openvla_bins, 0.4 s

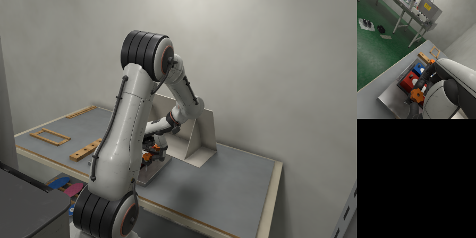R -127 160 1104, -14 90 40, -96 -23 18, 23, tips 24 36 154, 24 98 156, 9 62 105, -14 57 94, -30 55 85. Base. Camera 683, 11 -91 -39

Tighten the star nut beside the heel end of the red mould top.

128 128 128 128 128 128 1 129 138 125 129 119 125 129 128 125 128 129 125 128 129 126 128 128 128
